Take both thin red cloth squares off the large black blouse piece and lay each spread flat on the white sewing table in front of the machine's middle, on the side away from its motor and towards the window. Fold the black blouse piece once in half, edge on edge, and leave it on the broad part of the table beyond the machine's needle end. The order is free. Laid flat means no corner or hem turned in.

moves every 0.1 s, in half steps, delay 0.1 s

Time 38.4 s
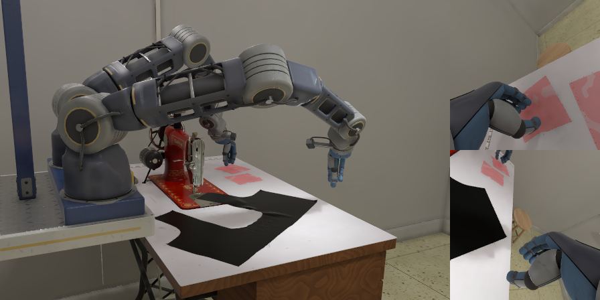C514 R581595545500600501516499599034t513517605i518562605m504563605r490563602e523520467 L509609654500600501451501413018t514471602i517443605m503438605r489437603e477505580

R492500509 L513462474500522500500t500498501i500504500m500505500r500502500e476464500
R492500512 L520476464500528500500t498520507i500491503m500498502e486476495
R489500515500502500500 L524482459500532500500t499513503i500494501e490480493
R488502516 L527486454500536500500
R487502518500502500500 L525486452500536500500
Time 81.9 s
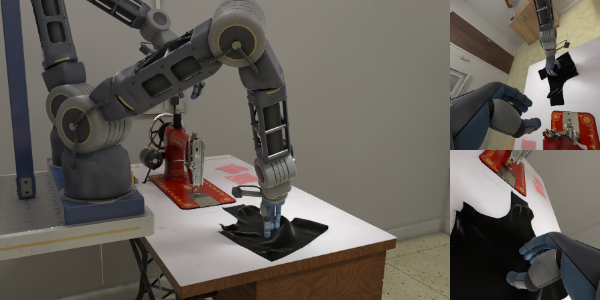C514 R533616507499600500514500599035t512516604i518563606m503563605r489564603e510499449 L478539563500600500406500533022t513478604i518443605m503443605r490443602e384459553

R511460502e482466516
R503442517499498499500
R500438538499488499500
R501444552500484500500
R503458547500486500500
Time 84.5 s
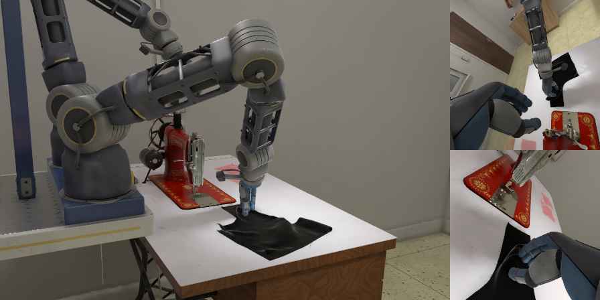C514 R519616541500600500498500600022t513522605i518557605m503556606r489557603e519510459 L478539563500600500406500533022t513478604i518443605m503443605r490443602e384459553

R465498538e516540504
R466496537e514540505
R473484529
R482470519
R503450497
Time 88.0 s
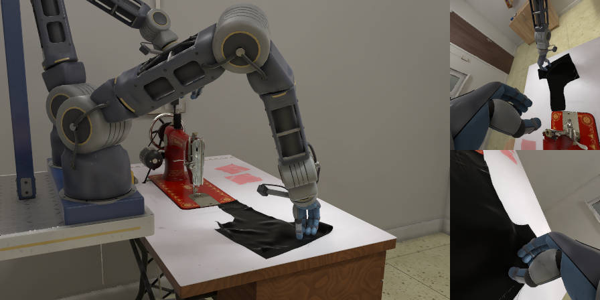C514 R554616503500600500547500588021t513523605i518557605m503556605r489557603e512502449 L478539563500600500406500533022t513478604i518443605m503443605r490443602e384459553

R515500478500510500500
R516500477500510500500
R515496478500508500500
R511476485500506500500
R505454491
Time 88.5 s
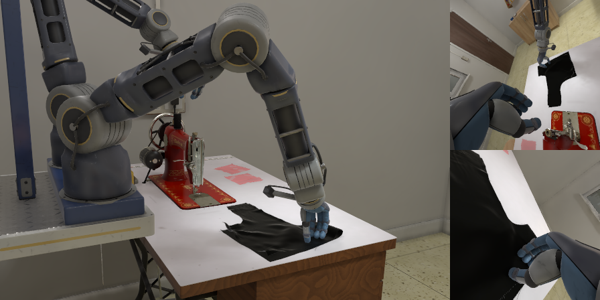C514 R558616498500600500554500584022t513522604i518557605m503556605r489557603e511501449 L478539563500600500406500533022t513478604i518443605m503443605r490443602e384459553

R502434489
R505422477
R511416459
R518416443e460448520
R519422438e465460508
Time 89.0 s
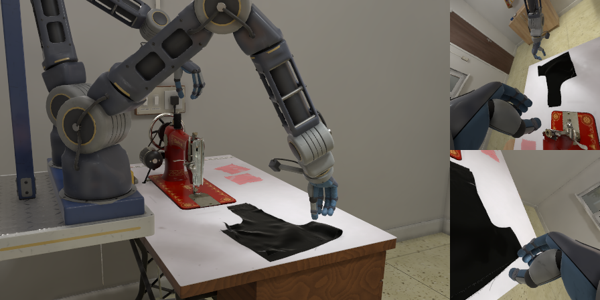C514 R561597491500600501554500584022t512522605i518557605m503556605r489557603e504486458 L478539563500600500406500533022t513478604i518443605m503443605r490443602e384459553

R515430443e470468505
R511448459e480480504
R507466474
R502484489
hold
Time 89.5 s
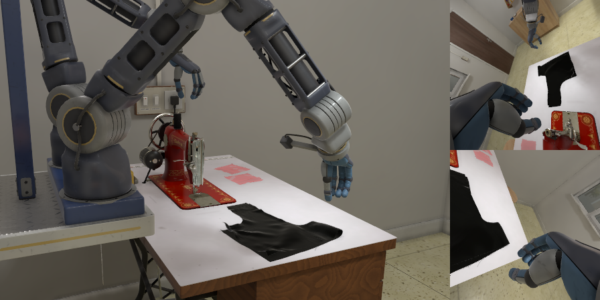C514 R565583480500600501554500584022t512522605i518557605m503556605r489557603e497479460 L478539563500600500406500533022t513478604i518443605m503443605r490443602e384459553

hold
R500494494t500494500i500506500m500506500r500506500 Lt500506500i500494500m500494500r500494500
R498486487t500482500i500518500m500516501r500516500 Lt500518500i500482500m500482500r500485501
R498474479t500481500i500519500m500517501r500516500 Lt500519500i500482500m500481500r500485501
R498466473m500514500r500512500 Lr500487500
R496462469r500507499 Lr500492499
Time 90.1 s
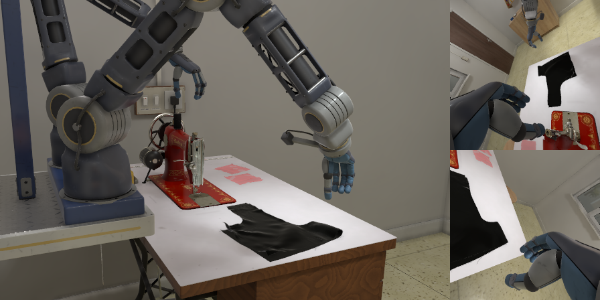C514 R565580477500600501554500584050t512508605i518571606m503570606r489570603e495477460 L478539563500600500406500533050t513491605i518429606m503429606r490431603e384459553

R494460465 Lm500499500
R496460466 Li500499500
R497462470
R496472477
R498482485
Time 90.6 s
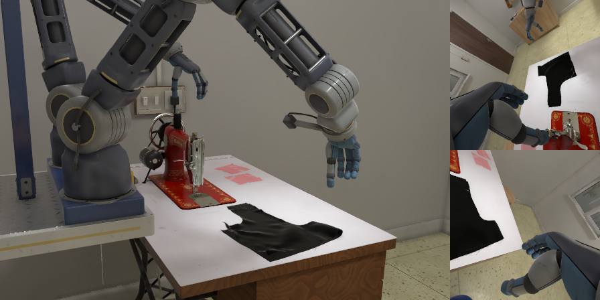C514 R564570469500600501554500584062t512502605i518577606m503577605r489577602e490474459 L478539563500600500406500533061t513498604i518424606m503424605r490423602e384459553

R498490493
hold
hold
hold
hold
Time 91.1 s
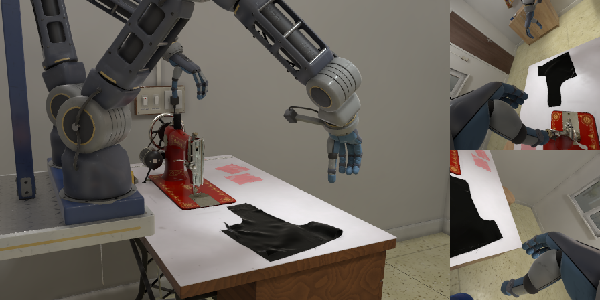C514 R564568467500600501554500584062t512502605i518577606m503577605r489577602e489473459 L478539563500600500406500533061t513498604i518424606m503424605r490423602e384459553

hold
R499498499
hold
hold
hold
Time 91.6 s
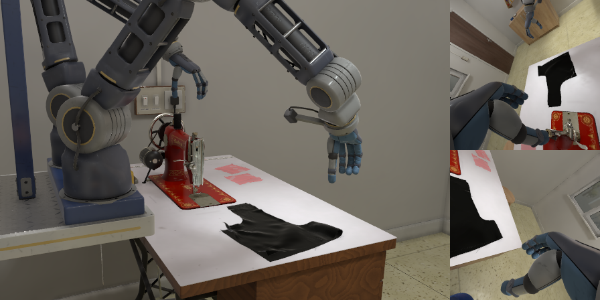C514 R564568467500600501554500584062t512502605i518577606m503577605r489577602e490473459 L478539563500600500406500533061t513498604i518424606m503424605r490423602e384459553

done
